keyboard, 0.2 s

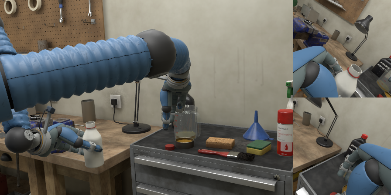R 66 359 1352, -14 98 14, 16 -11 98, 54, tips 27 35 198, 42 115 200, 11 115 200, -19 64 107. L -229 398 1207, 80 47 37, 42 1 -91, 63, tips 27 -29 198, 37 -117 200, 7 -118 200, -22 -113 194. Camera 490, -1 19 98, 100 6 0

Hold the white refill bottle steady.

R> d1 f14 w4 k2 q6 l3 x1 L> s1 x15
